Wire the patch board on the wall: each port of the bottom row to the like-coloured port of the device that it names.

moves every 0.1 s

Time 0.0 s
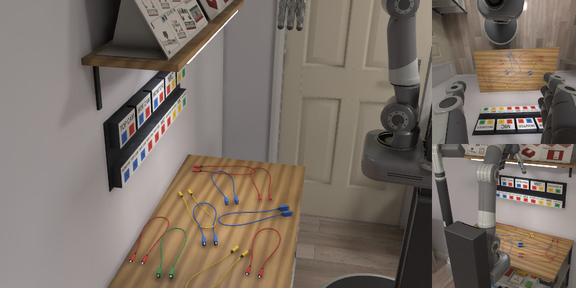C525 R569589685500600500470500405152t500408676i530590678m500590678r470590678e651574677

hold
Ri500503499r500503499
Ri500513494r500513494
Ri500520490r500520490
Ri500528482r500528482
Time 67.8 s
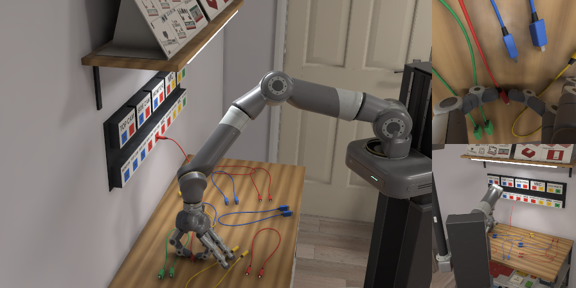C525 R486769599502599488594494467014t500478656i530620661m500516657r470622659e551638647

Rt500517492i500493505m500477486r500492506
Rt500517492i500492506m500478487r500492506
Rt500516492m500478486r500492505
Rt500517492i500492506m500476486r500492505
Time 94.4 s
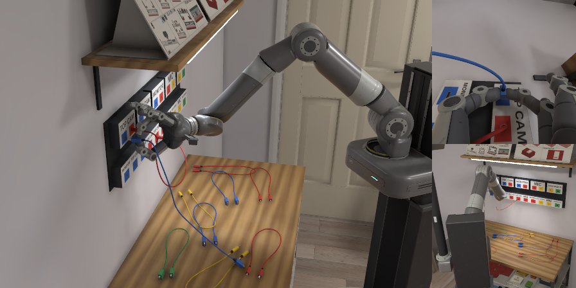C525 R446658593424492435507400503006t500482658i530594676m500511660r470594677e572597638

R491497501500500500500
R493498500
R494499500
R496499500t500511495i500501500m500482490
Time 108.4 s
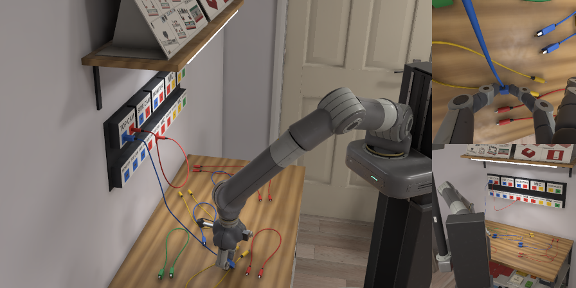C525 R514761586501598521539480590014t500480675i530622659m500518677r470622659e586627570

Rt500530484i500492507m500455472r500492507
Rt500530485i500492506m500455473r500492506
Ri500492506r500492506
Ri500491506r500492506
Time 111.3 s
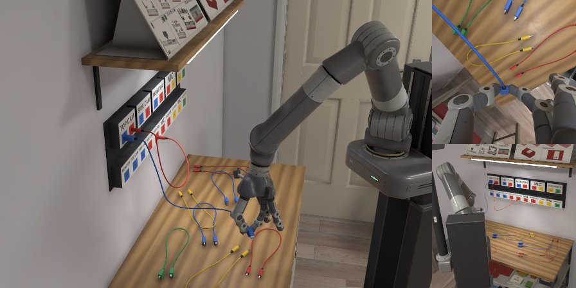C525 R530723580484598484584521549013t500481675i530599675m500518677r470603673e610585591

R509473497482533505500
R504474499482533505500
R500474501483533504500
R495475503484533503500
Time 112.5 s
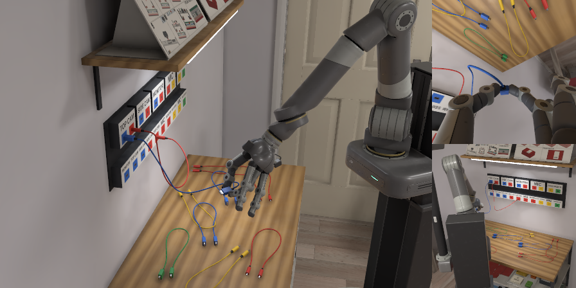C525 R515696588438577484543516411013t500481675i530599675m500518677r470603673e624571612

R460491520488531499500
R457493520489529499500
R454495521490527499500
R454498519492523499500
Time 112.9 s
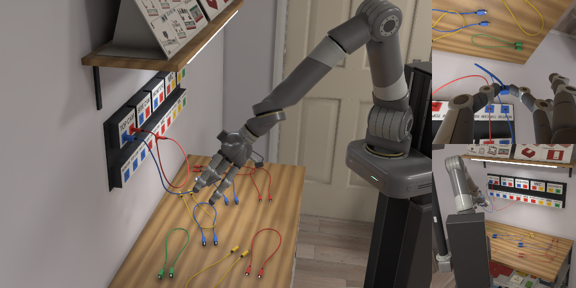C525 R497692597436577500498498400013t500481675i530599675m500518677r470603673e613574610

R454499517494518499500
R456500514496512500500
R459500512498507500500
R464500509
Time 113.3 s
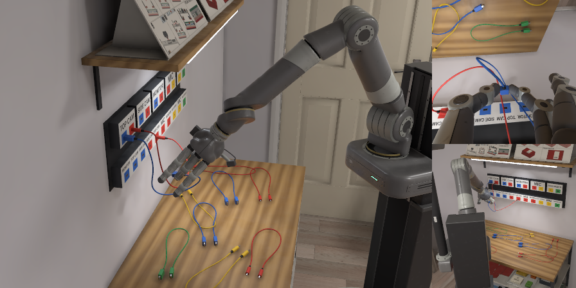C525 R475692605439578510472490404013t500481675i530599675m500518677r470603673e598581611

R469499507
R476499505500500501500
R483499504
R491500502
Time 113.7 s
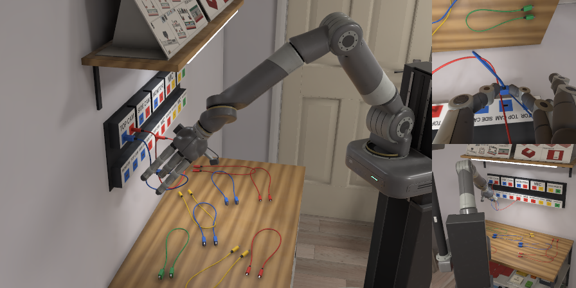C525 R464692607438578510472490405013t500481675i530599675m500518677r470603673e590586613

R496500501
hold
R500499500
hold
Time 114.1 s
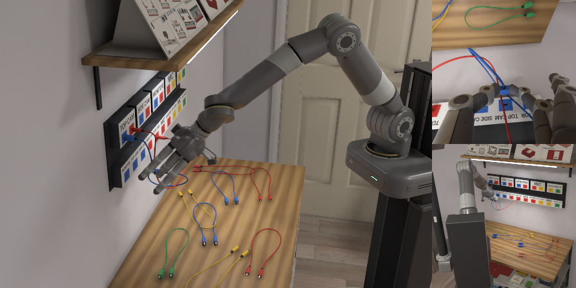C525 R463692607438578510472490405013t500481675i530599675m500518677r470603673e589586614

hold
Ri500499500m500455472r500507495
hold
hold
Rr500508495
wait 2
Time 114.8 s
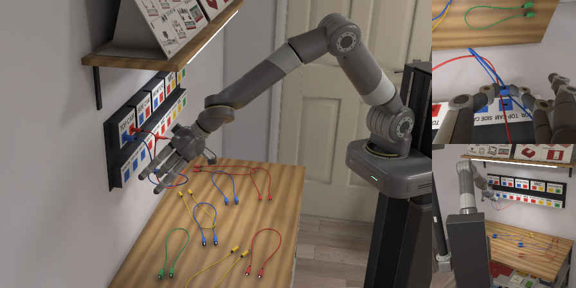C525 R463692608438578510472490405013t500481675i530598675m500518677r470608671e589586614

Rr500507495
Rr500507494
hold
hold
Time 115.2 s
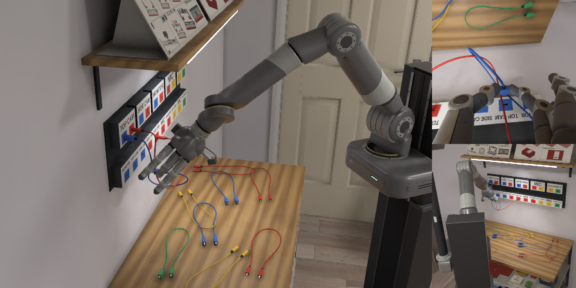C525 R463692608438578510472490405013t500481675i530598675m500518677r470612667e589586614

Rr500507495
hold
hold
Rr500507494
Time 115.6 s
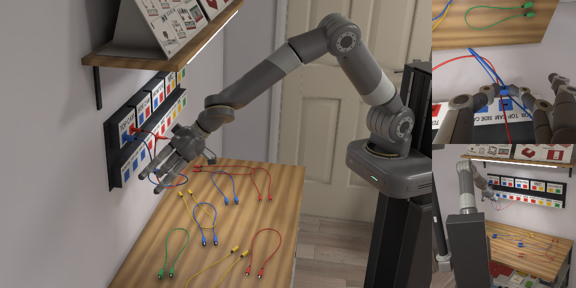C525 R463692608438578510472490405013t500481675i530598675m500518677r470617664e589586614

Rr500507494
hold
hold
hold
hold
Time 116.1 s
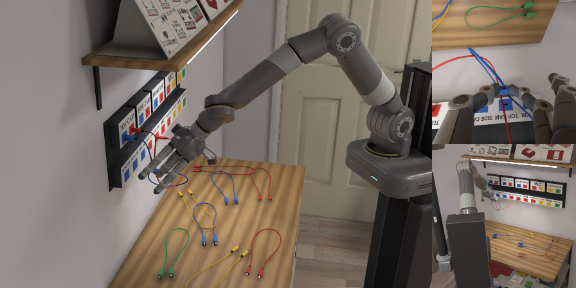C525 R463692608438578510472490405013t500481675i530598675m500518677r470622660e589586614

R498499501
R495497501
R489495502499500500500
R485493503
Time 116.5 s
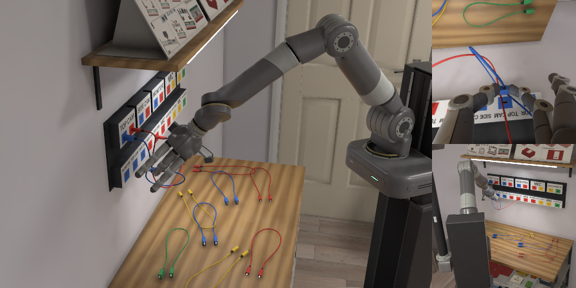C525 R460690608438578509472489405013t500481675i530598675m500518677r470622660e588587615

R483492505
R483491504499499500500
R485493503
R488496503
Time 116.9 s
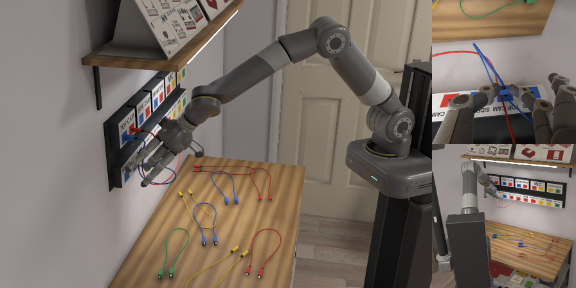C525 R454687610438578508472489405013t500481675i530598675m500518677r470622660e583589619

R491499502
R493501501
R495501501
R496500501
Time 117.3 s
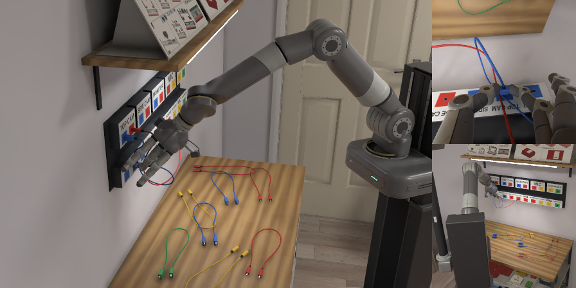C525 R450688610438578508473488405013t500481675i530598675m500518677r470622660e581591619

hold
hold
R499500501
hold
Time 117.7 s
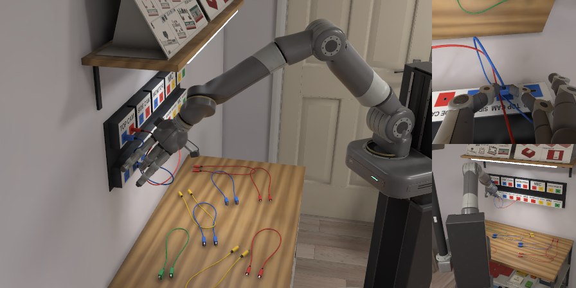C525 R450688610438578508473488404013t500481675i530598675m500518677r470622660e581591619

R498500501
hold
R498500501
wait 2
R497500501
R495500501
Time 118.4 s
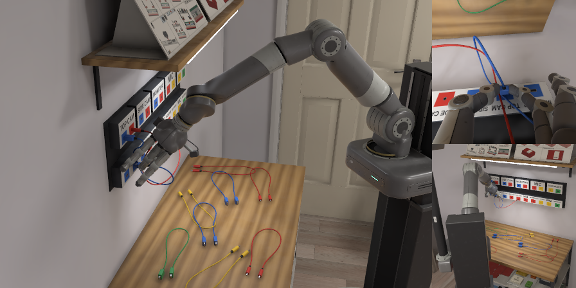C525 R449687610438578508473488405013t500481675i530598675m500518677r470622660e580591620

R494500501
R492500502r500506494
R491500502
R491501502r500506494
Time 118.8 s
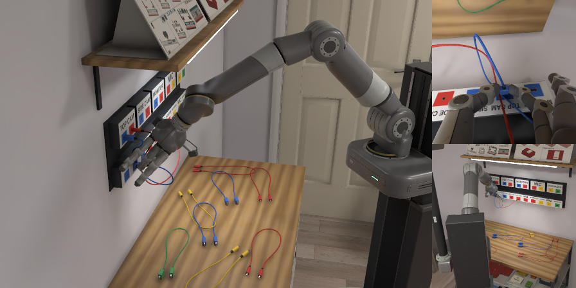C525 R449687611438578508473488405013t500481675i530598675m500517677r470624657e579592620

Rr500506494
R492500502r500506494
Rr500506494
hold
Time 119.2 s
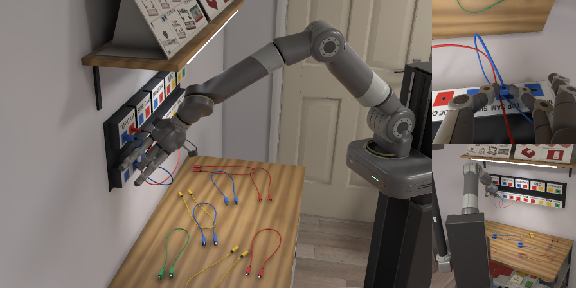C525 R449687611438578508472488405013t500481675i530598675m500517677r470629653e579592620

hold
hold
R491501502
R490501502
R490500502
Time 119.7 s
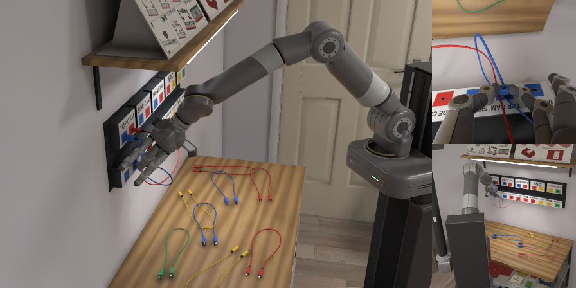C525 R448688611439578508472488405013t500481674i530598675m500517677r470631651e579593620

hold
hold
hold
R491500503
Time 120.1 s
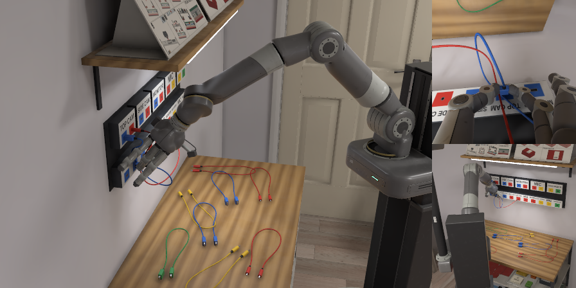C525 R448688611439579508472488405013t500481674i530598675m500517677r470631651e579593620

hold
R491499503
R490499503
hold
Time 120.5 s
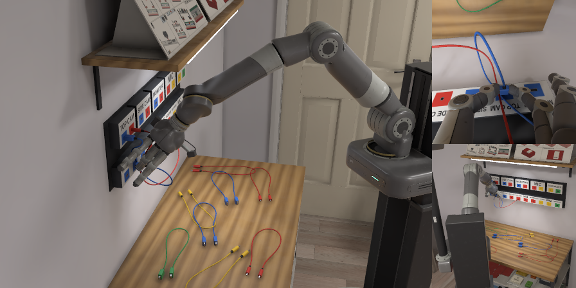C525 R448688610439579508472488405013t500481674i530598675m500517677r470631651e578593620

hold
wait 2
R490499504
R489499504
hold
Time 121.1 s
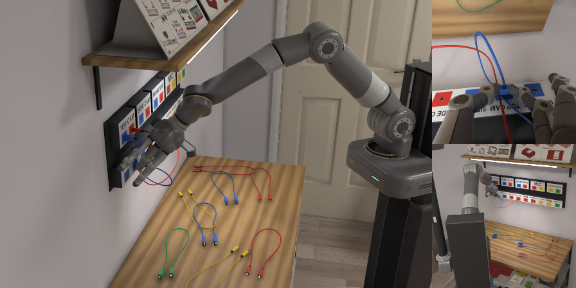C525 R448688610439579508472488405012t500481674i530598675m500517677r470631651e578593620

hold
R496499502
R501500500
R502500499
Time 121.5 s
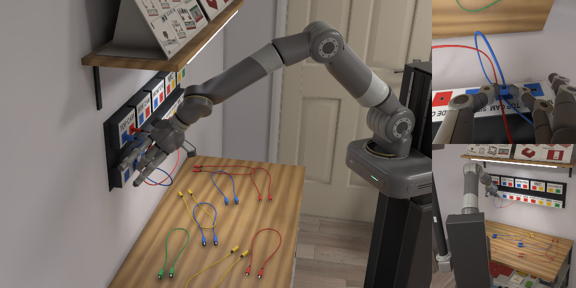C525 R448688610438578508472488405013t500481674i530598675m500517677r470631651e579593620

hold
hold
hold
hold
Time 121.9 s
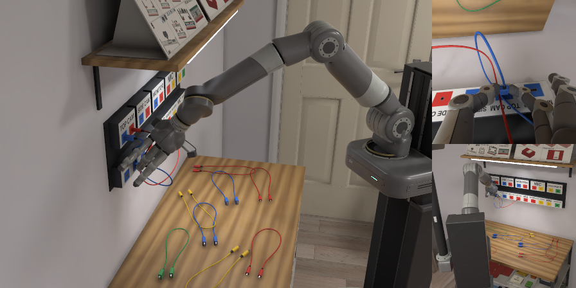C525 R448688610438578508472488405013t500481674i530598675m500517677r470631651e579592619

hold
R501500499
hold
hold
Rt500493502i500527482m500506502r500492507
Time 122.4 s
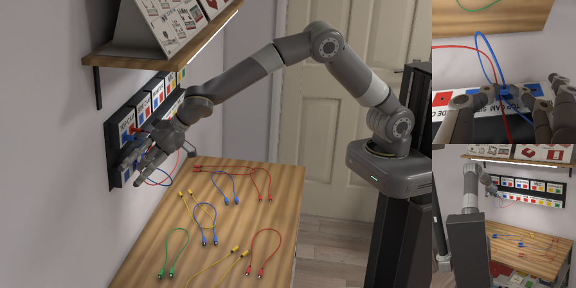C525 R448688610438578508472488405013t500481674i530598675m500517677r470631651e579592619

Rt500492502m500507502r500491509
Rt500491502m500508501r500491508
Rt500493501
Rt500498500m500501500
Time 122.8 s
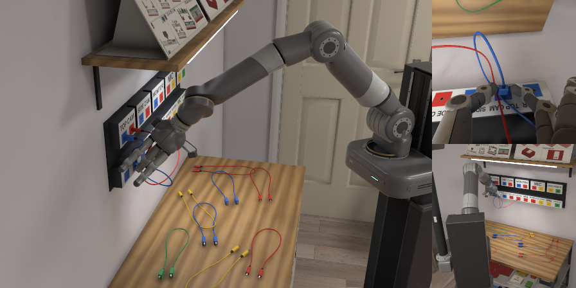C525 R448688610438578508473488404027t500474676i530624658m500524678r470622659e580592619

R500500501t500501500m500498500
hold
Rt500502500
R500499501
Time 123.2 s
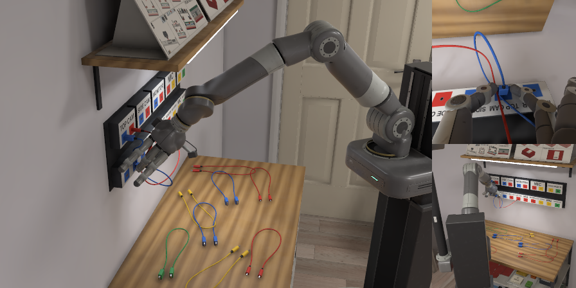C525 R448688610438578508473488404025t500474676i530624658m500523678r470622659e580592619

R501498500
R504495500r500499501
R507492499
R508490494500501501500r500501499
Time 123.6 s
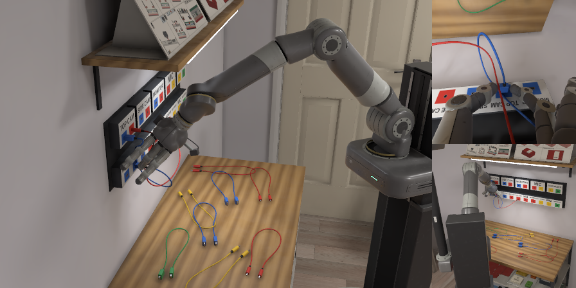C525 R450685610438578508473488405024t500475676i530624658m500523678r470621660e581591619

R509490486501501503500r500502498
R509491477501500505500r500503497
R508493471502500507500r500504497
R508495468502501509500
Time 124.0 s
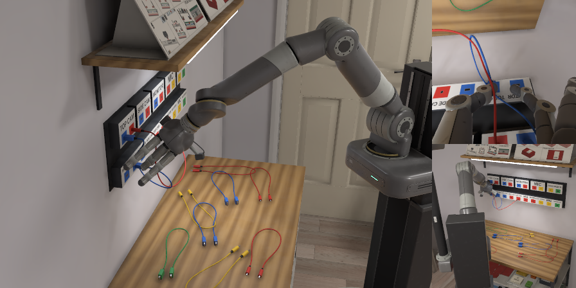C525 R454682599431572510473488405024t500475676i530624657m500523678r470625657e587588611

R508496465502501509500
R508494462503501510500e521508457
R508494460503501511500e522511456
R508495458503501511500e523515455
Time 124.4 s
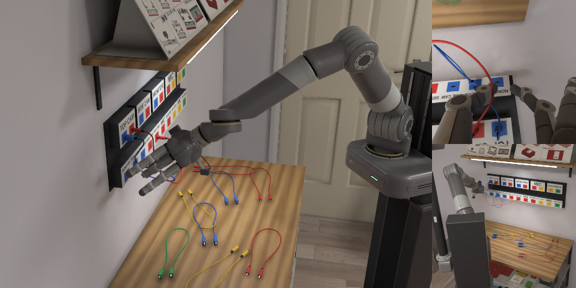C525 R457679585423562513474487404024t500475676i530624657m500523678r470625656e596591593

R508494457503501511500e525520451
R510494458502501511500e528525450
R513495461502500510500t500501499e531526454
R517498465502500508500t500504499e530522463
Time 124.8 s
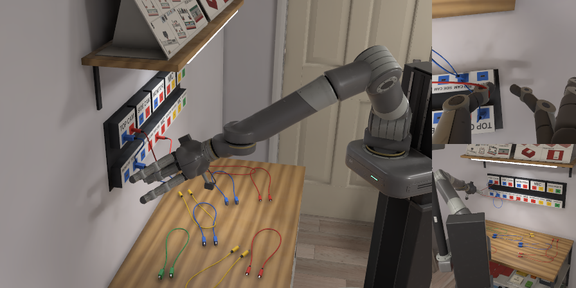C525 R461675569414548516474486404033t500466678i530624657m500523678r470625657e607600575

R522501469501500505500t500509498
R524504472501499503500t500514497
R521506474t500520495
R516507475t500525494
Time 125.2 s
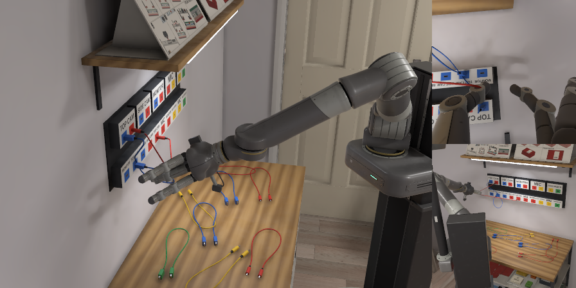C525 R465674567412544516476487404040t500459679i530624657m500523678r470625657e616603568

R512508475t500528493
R511508475t500531491
Rt500534490
Rt500536489
